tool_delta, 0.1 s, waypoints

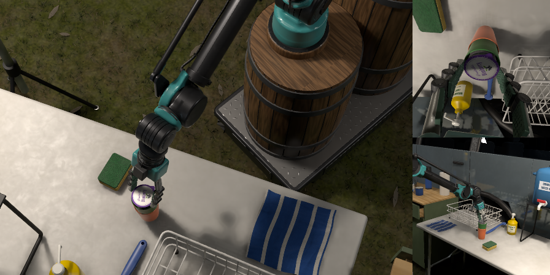R -212 1728 593, -21 94 -26, 79 0 -61, 63. Camera 1891, -2 92 40, 100 3 0

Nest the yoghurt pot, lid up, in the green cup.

R502500506500500500516
